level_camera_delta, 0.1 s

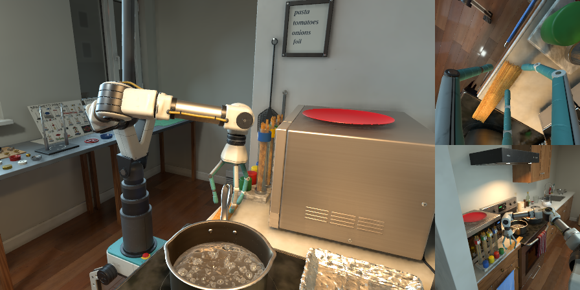R 45 446 815, -8 99 -7, 93 5 -37, 74, tips 0 -44 199, 37 22 200, -38 22 199. Base. Camera 1384, 0 29 96, 100 -2 0

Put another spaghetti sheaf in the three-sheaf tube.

R498500489t500501499i500500500m500500500 B500500500
